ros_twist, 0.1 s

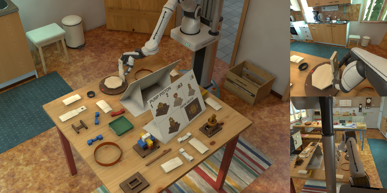R 799 64 100, 58 3 -81, 3 -100 -1, 32, tips 20 30 176, 21 103 177, 9 64 89, -14 61 79, -31 60 72. Base. Camera 1755 1554 1464, -45 -58 -68, -79 62 0

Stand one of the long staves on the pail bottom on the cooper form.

twist: {linear: {x: 0.000, y: 0.000, z: 0.000}, angular: {x: 0.00, y: 0.00, z: 0.00}}
gripper: {position: 0.033}
thumb: {thumb_x: -0.019, thumb_y: -0.322, thumb_z: 0.080}
index: {index_x: -0.048, index_y: 0.317, index_z: 0.080}
middle: {middle_x: 0.000, middle_y: 0.000, middle_z: 0.000}
ring: {ring_x: 0.000, ring_y: 0.000, ring_z: 0.000}
little: {little_x: 0.000, little_y: 0.000, little_z: 0.000}
cmd_vel: {linear: {x: 0.000, y: 0.000}, angular: {z: 0.00}}
